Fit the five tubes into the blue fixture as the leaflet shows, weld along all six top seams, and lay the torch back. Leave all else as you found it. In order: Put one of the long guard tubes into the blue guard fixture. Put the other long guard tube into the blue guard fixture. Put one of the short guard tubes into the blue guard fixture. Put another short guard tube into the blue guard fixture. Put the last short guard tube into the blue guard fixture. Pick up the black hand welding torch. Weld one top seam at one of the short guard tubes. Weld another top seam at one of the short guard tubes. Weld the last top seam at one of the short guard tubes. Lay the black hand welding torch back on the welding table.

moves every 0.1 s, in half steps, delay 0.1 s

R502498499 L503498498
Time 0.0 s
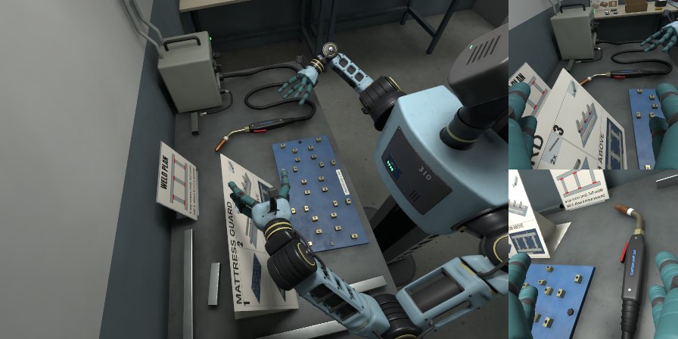C556 R520675453430540441458543580112t519434631i519566631m481566631r481434631e611683438 L490634329472531591596512525112t519566631i519434631m481434631r481566631e559667257

B496498498
B485494492
B471488484
B458483477
B450480474
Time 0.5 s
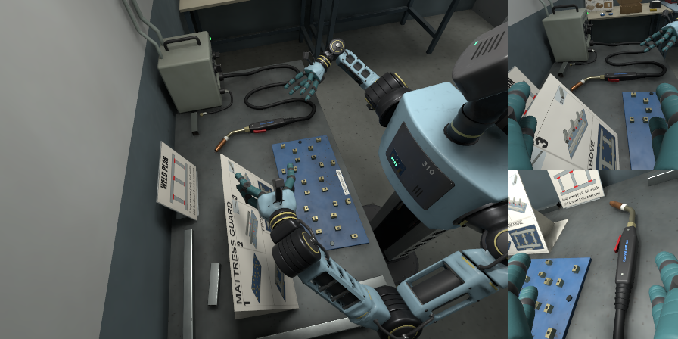C556 R530675461428541444461543581112t519434631i519566631m481566631r481434631e618683442 L496635337476531592597512522112t519566631i519434631m481434631r481566631e562667262

B448479472
B451480474
B459483478
B471488484
B485494491
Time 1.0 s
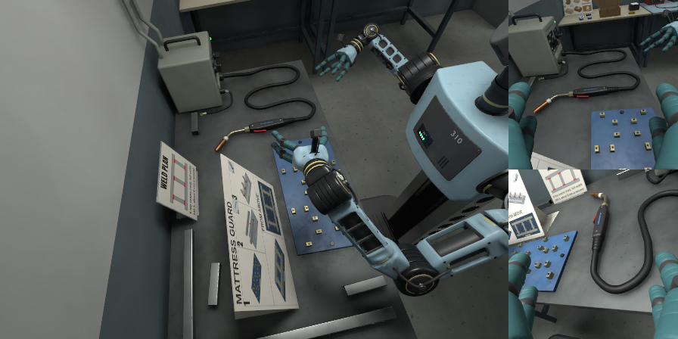C556 R565675486422540451468543585112t519434631i519566631m481566631r481434631e653683459 L520634367484532594598512512112t519566631i519434631m481434631r481566631e578667286

hold
hold
hold
hold
hold
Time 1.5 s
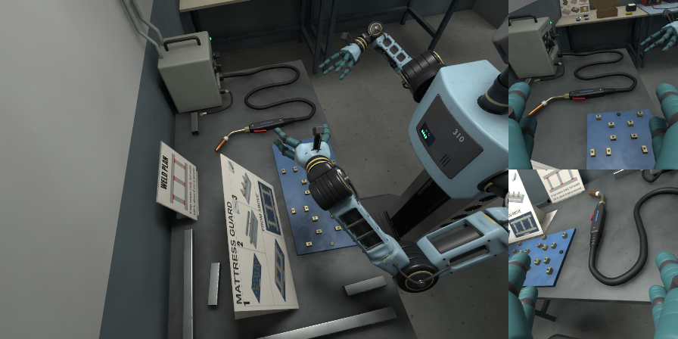C556 R565675486423540451469543585112t519434631i519566631m481566631r481434631e654683460 L519635367485531594599512512112t519566631i519434631m481434631r481566631e579667287

L506498501
hold
hold
hold
hold
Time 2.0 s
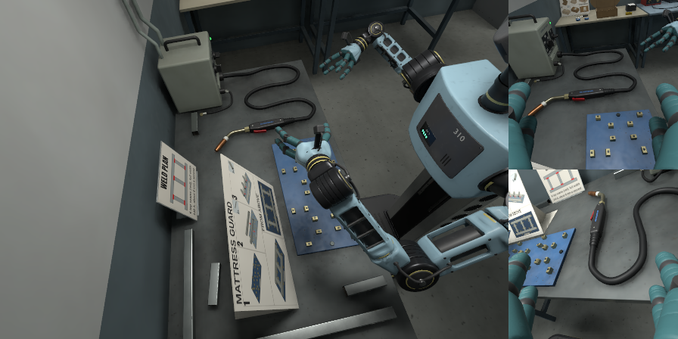C556 R566675487422540451469543585112t519434631i519566631m481566631r481434631e654683460 L520634368485531594599512512112t519566631i519434631m481434631r481566631e579667287

L506508471495488494500t500492500i500508500m500508500r500492500
L509516441492474486500t500488500i500512500m500512500r500488500
L512526415490464480500t500489500i500512500m500512500r500488500
L515528405489460478500t500489500i500511500m500511500r500489500
L514530401488460477500t500489500i500511500m500511500r500489500
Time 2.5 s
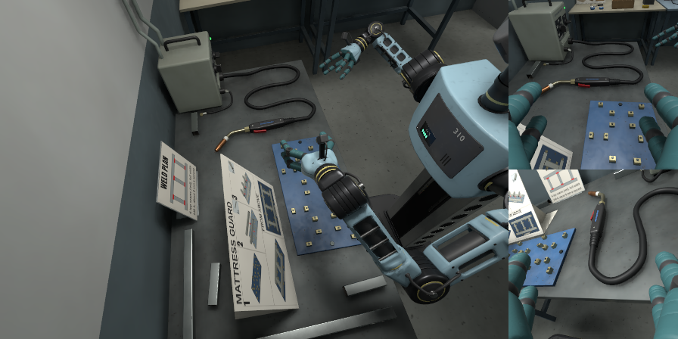C556 R566675487422540451469543585112t519434631i519566631m481566631r481434631e654683460 L520638358474537589596505526092t519554631i519446631m481446631r481554631e582668281

L514532401487460475500t500489500i500511500m500511500r500489500
L512532397487460475500t500489500i500511500m500511500r500489500e546500444
L512532397487460475500t500489500i500511500m500511500r500489500
L512532395486460478500t500490500i500511500m500511500r500489500
L512532395485460476500t500496499i500507499m500507499r500493499
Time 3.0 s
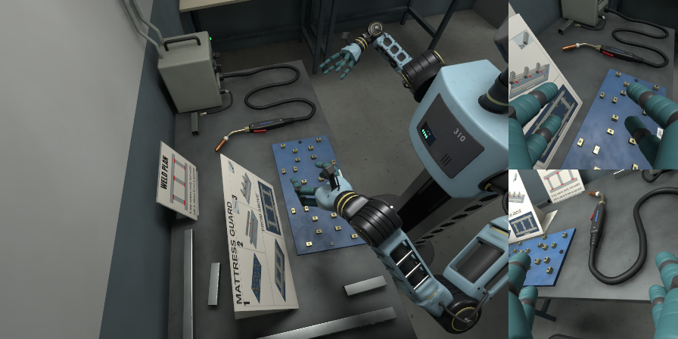C556 R566675487422540451469543585112t519434631i519566631m481566631r481434631e654683460 L522645336457551574584492554059t519537631i519461631m481461631r481539631e593669267

L512534395487458475500t500484497i500525495m500525495r500475495
L512532395487458475500t500494499i500508499m500508499r500492499
L513534396487460475500t500501501i500498501m500498501r500502501
L512532395485460476500i500491502m500491502r500509502
L512534395485460476500t500505501i500493501m500493501e539482469
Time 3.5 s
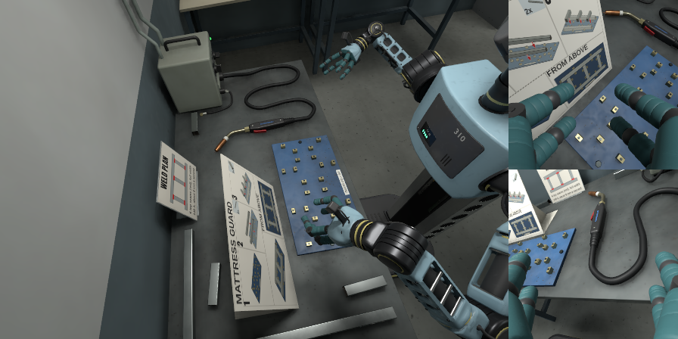C556 R566675486422540451469543585112t519434631i519566631m481566631r481434631e654683460 L524653313447566554562486578040t519529631i519473631m481473631r481527631e604666256

L510532396486458478500r500503500
L510532396486458478500
L510534396487458475500
L510532396487458475500
L509534397487458475500
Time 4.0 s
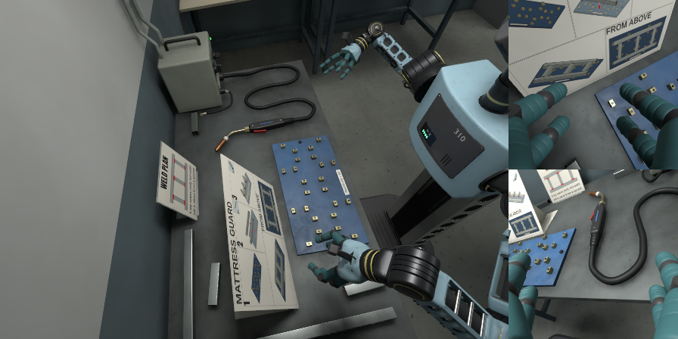C556 R566675486422540451469543585112t519434631i519566631m481566631r481434631e654683460 L526660290447579530532486594048t519532631i519468631m481468631r481532631e612662249

L510532399485458476500
L508532400485460476500
L510532401485460476500
L508532402486460478500e496490498
L508530410486460478500
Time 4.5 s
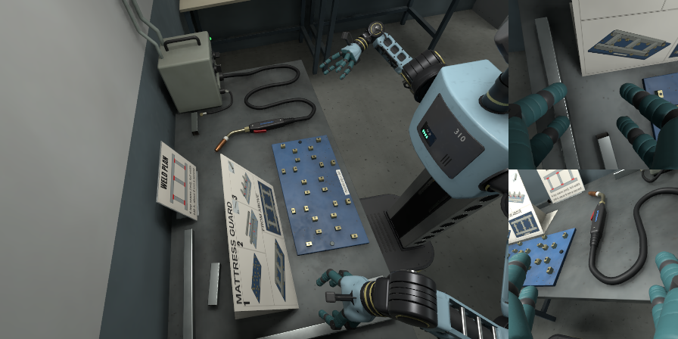C556 R566675486422540451469543585112t519434631i519566631m481566631r481434631e654683460 L527668268456590507501492600048t519532631i519468631m481468631r481532631e615657246

L506524424487464479500
L505516449492474486500
hold
hold
L503500500497500500500
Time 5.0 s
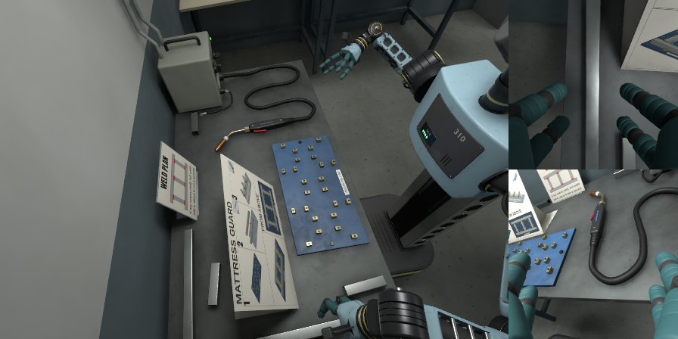C556 R566675486422540451469543585112t519434631i519566631m481566631r481434631e654683460 L528672255466594494480499598048t519532631i519468631m481468631r481532631e614655246

hold
hold
L500536500
L500572500
L503604500
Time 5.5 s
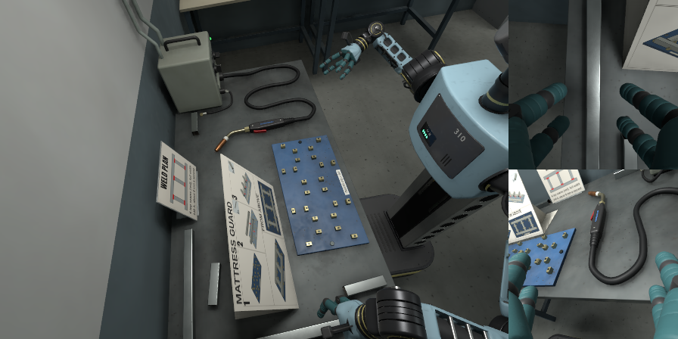C556 R566675486422540451469543585112t519434631i519566631m481566631r481434631e654683460 L528675255467594493481500598048t519532631i519468631m481468631r481532631e614656246

L503616500
L503616500
L503606500
L503588500e516528508
L503570500
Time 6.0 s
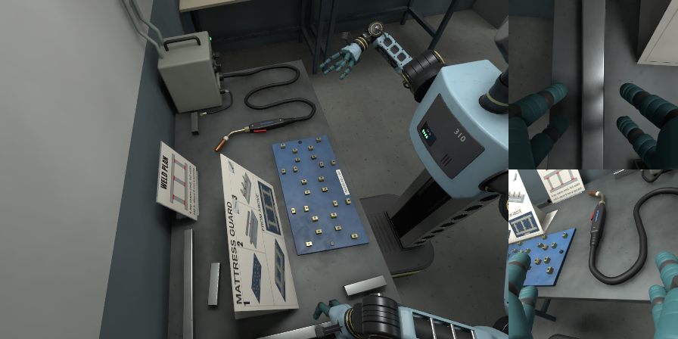C556 R566675486422540451469543585112t519434631i519566631m481566631r481434631e654683460 L528701255467594493481500598048t519532631i519468631m481468631r481532631e621662247

L503556500
L501544502
L503528500
hold
hold
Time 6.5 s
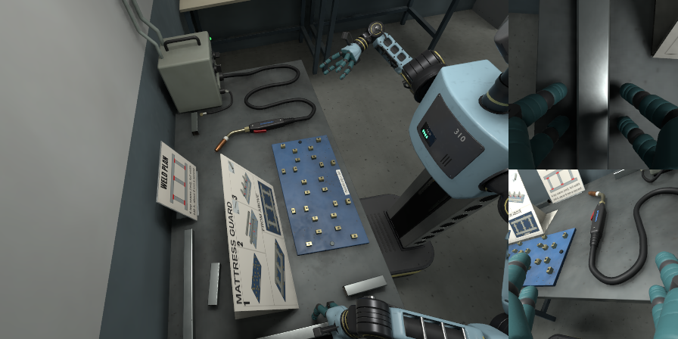C556 R566675486422540451469543585112t519434631i519566631m481566631r481434631e654683460 L528710255467594493481500598048t519532631i519468631m481468631r481532631e622665248

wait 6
L504498495t500495500i500505500m500505500r500495500
L503498490
L503498490t500495500i500505500m500505500r500495500
Lt500495499i500507499m500507499r500493499
Lt500487497i500519495m500519495r500481495
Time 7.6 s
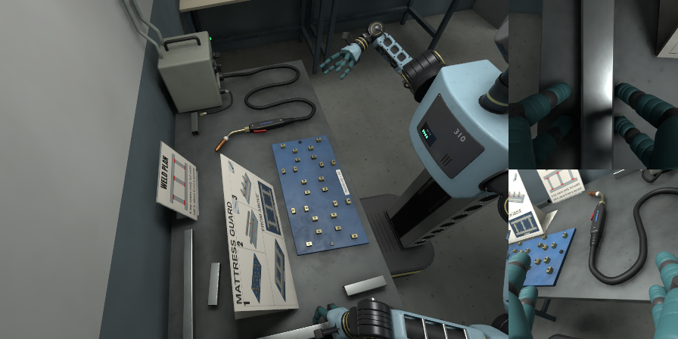C556 R566675486422540451469543585112t519434631i519566631m481566631r481434631e654683460 L529710254466594493481500598039t519527631i519472631m481472631r481528631e623664247

Lt500487496i500518494m500518494
Lt500491498i500512497m500512497r500487497
Lt500495499i500507498m500506498r500492498
Lt500489497i500516495m500516495r500483494
Lt500479492i500529486m500529486r500469486
Lt500473487i500538478m500538478r500461477
hold
L503488500
L503470500
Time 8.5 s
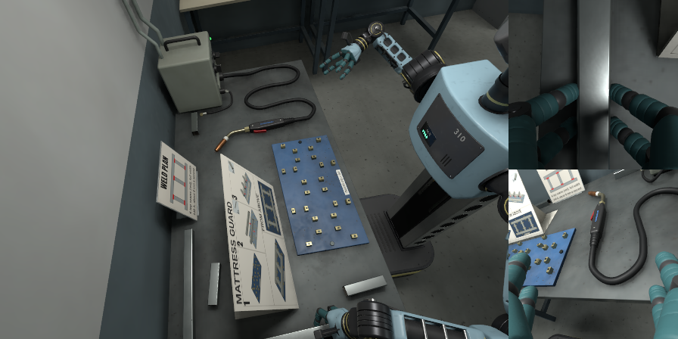C556 R566675486422540451469543585112t519434631i519566631m481566631r481434631e654683460 L529710254467594493481500598023t519520630i519481630m481481630r481520630e623664247

L503444500t500475488i500538477
L503418500
L503394500
L503374500
L501362502
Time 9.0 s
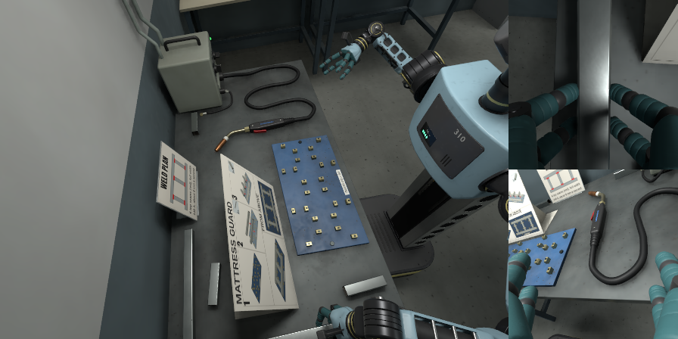C556 R566675486422540451469543585112t519434631i519566631m481566631r481434631e654683460 L529693254466594493481500598023t519520630i519481630m481481630r481520630e621660246

L501358502
L501366502
L501380502
L503410500
L503448500
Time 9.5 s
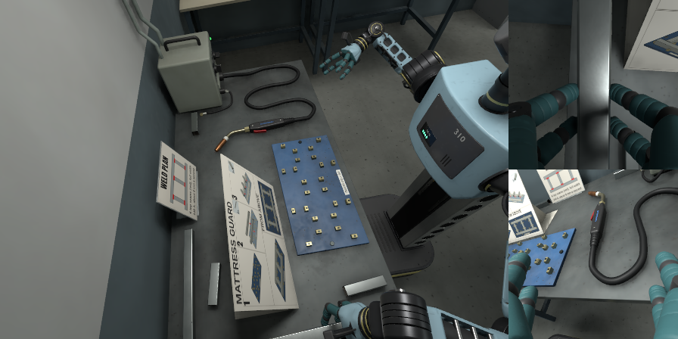C556 R566675486422540451469543585112t519434631i519566631m481566631r481434631e654683460 L529668254466594493481500598023t519520630i519481630m481481630r481520630e614654246

L503478500
L503492500
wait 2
R503496500 L504490502
R503486500e500486500 L503482500e500484500
R503472500e500472500 L503466500e500468500
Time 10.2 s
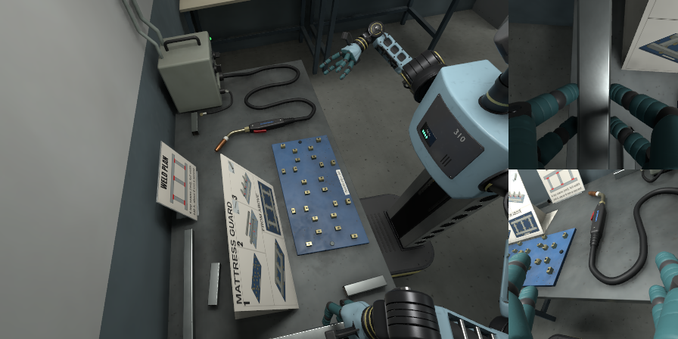C556 R566675486422540451469543585112t519434631i519566631m481566631r481434631e654682460 L529664254467594493481500598023t519520630i519481630m481481630r481520630e612652246

R501456502e498456501 L503452500e497454500
R501442502e500448503 L504438502e496446501
R501436502e499444506 L502432503e494442502
R504440502e500446503 L501436502e496444501
R504446502e500448500 L503442500e497446500
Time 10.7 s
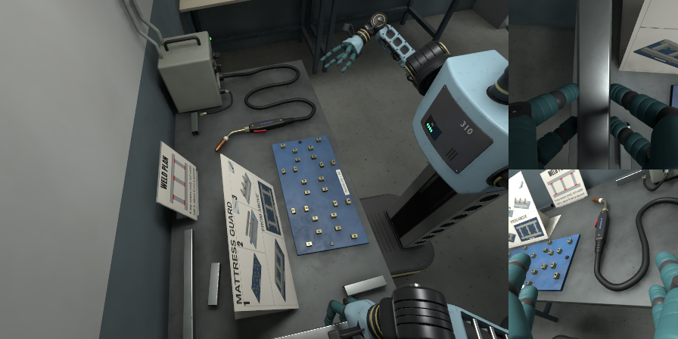C556 R566664486422540451469543585112t519434631i519566631m481566631r481434631e654672460 L529653254466594493481500598023t519520630i519481630m481481630r481520630e611641246

R503448500e500448500 L503444500e498448501
R503446500e500448500 L503442500t500475489m500538477r500462478e498448501
R503448500e500448500 L504444502e498448501
R503448500e500448500 L504444502e500448500
R501450502e500448500 L504444502e500448500
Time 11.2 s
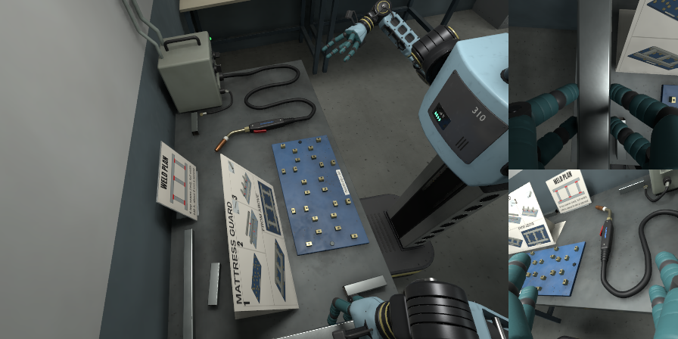C556 R566654486422540451469543585112t519434631i519566631m481566631r481434631e654663460 L529643253466594493481500598023t519520630i519481630m481481630r481520630e611632246

R501450502e500448500 L503444500e500448500
R504454502e499450498 L503450500e502448499
R504464502e501454494 L503460500e504454499
R503478500
hold
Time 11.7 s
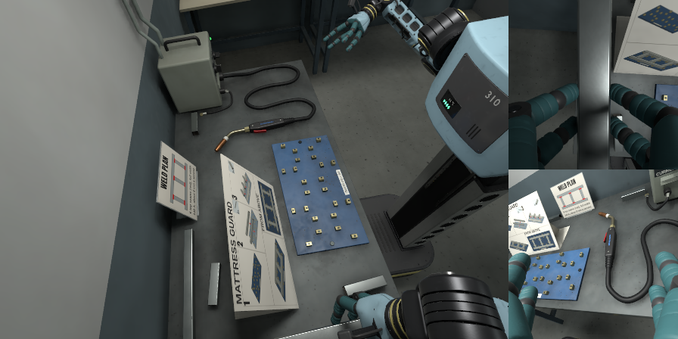C556 R566644486422540451469543585112t519434631i519566631m481566631r481434631e654652460 L529633254467594493481500598023t519520630i519481630m481481630r481520630e611621246

hold
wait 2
R504500502
L504494502
L507498517500506500500e503494498
L513506548500518500500e514490492
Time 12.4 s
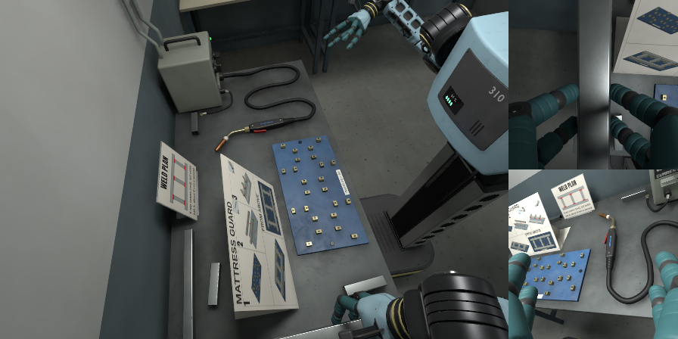C556 R566643486422540451469543585112t519434631i519566631m481566631r481434631e654650460 L529632253466594493481500598023t519520630i519481630m481481630r481520630e612620246

L521516579500532500500
L526524607500540500500
L530528622502544499500
L530532629502546499500
L530532629502546499500
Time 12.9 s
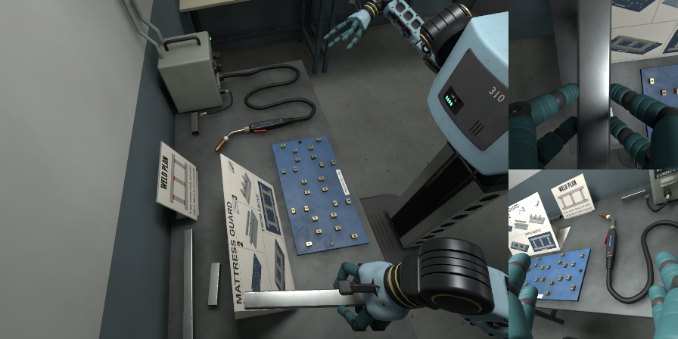C556 R566643486422540451469543585112t519434631i519566631m481566631r481434631e654650460 L533637273466594501505501600023t519520630i519481630m481481630r481520630e614621245

L532532628502546499500
L532530628503546500500
L532530628503544500500
L532532628503544500500
L530532629502544499500t500476490i500538476m500538476
